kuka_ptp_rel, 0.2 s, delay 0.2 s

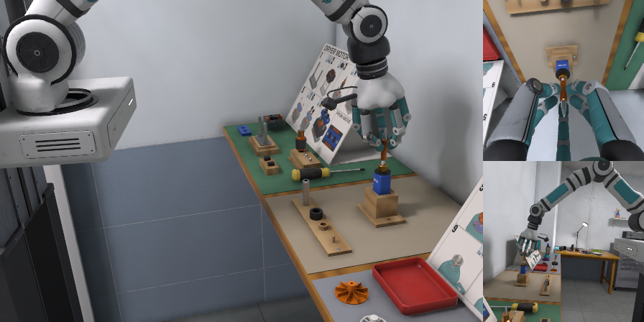R joints -4 40 92 2 34 -38, 700 56 179, 23 4 -97, 74 64 20, 23, tips 0 -20 146, 19 -6 146, 11 15 146, -11 15 146, -18 -6 146. Torso joints 779. Base. Camera 372 -875 550, 2 92 -39, 100 -5 -6

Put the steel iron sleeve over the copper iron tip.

PTP_REL {A1 -1.04, A2 -5.32, A3 5.15, A4 -1.11, A5 -1.12, A6 0.76}
GRIP(42.1)
